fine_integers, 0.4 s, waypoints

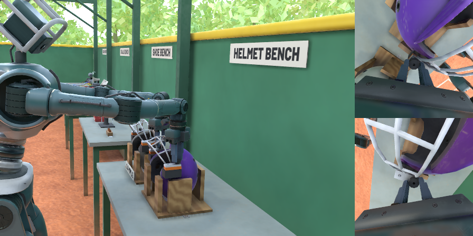R 592 -96 238, 2 0 -100, 82 57 1, 27. L 589 133 237, 1 0 -100, -89 -45 -1, 26. Base. Camera 148 -1361 640, 32 93 -18, 95 -32 3
59208,-9621,23758,14561,27668,89,2707,58862,13287,23743,-26727,16408,-127,2566,0,0,0

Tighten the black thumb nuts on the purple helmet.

59210,-9618,23758,24894,18976,197,2103,58852,13220,23734,-17225,26219,-134,2201,1,5,-2
